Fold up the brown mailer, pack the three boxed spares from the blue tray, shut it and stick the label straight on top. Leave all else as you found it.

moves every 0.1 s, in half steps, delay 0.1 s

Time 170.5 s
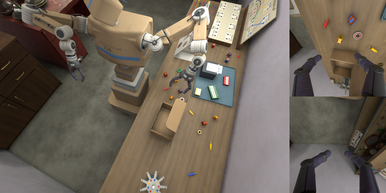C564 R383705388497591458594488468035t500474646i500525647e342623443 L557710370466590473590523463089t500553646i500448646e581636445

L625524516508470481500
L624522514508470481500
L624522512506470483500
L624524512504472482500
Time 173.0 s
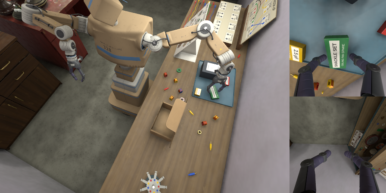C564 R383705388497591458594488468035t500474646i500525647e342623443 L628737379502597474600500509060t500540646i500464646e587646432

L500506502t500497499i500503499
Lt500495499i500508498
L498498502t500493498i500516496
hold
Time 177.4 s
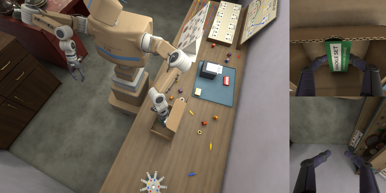C564 R383705388497591458594488468035t500474646i500525647e342623443 L534736321523597489542500591049t500535646i500469646e542636368

L499516504
hold
L500498502
hold
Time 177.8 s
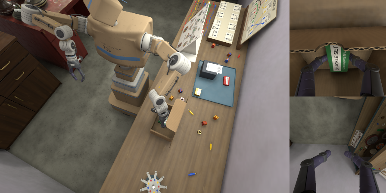C564 R383705388497591458594488468035t500474646i500525647e342623443 L534739321523597489542500591049t500535646i500469646e542639366

hold
L500494502t500492499i500513497
L500490502t500497500i500504500
L500484502t500501500i500499500
L497476504t500503500i500497500
L497458505t500505500i500495500
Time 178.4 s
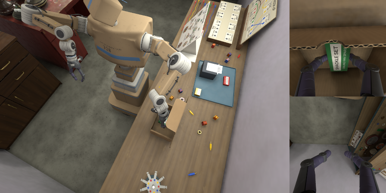C564 R383705388497591458594488468035t500474646i500525647e342623443 L535738321523597489542500591052t500536646i500468647e543639367

L494438507t500517500i500481500
L492420511t500527500i500472500e502466521
L494414521t500520500i500473500e507464526
L505428546t500513499
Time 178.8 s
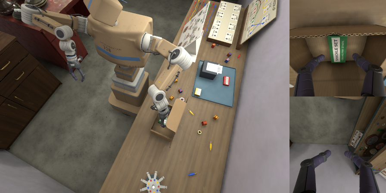C564 R383705388497591458594488468035t500474646i500525647e342623443 L534727322523597489543501590086t500553646i500451647e544633370

L515446573t500505500i500493499
L531470598502500500500e560476557
L541484615503500505500e568476574
L553492619506500509500e573478591
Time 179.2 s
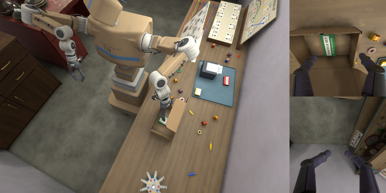C564 R383705388497591458594488468035t500474646i500525647e342623443 L537716335523597488543501590115t500566646i500435647e553626381

L564494622508498512500t500499500e576486608
L579496611509498514500e572500617
L594496597511498517500e568516625
L607498584509498514500e555520620
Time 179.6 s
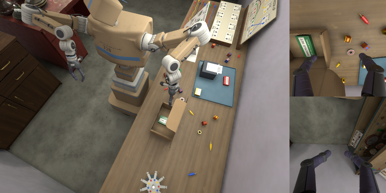C564 R383705388497591458594488468035t500474646i500525647e342623443 L549715358515599492543501590115t500566646i500435646e570624403

L616500569507498508500
L624500552502496498500
L628498541499496494500
L635498538498494491500
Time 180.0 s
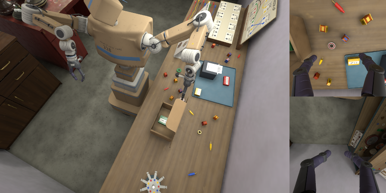C564 R383705388497591458594488468035t500474646i500525647e342624443 L572715372508600495542501591114t500566646i500435646e578628425

L637498537498494489500e505508534
L637498537499494487500
L635498538499494487500
L635496540496492489500
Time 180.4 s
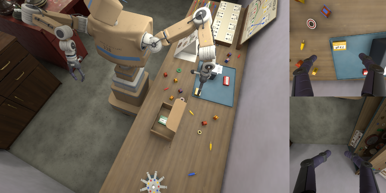C564 R383705388497591458594488468035t500474646i500525647e342623443 L599716379512599494538501592114t500566646i500435646e579629433

L632496542496492489500
L636496543497492487500
L636496545499492487500
L629500545499492487500
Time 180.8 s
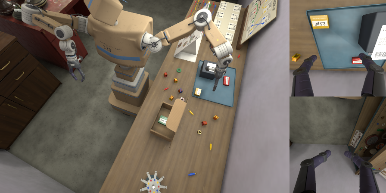C564 R383705388497591458594488468035t500474646i500525647e342624443 L626716386518598492534501594114t500566646i500435646e581632433

L619506547498492489500
L602514550500492492500
L582522550499494494500
L557534542501496496500
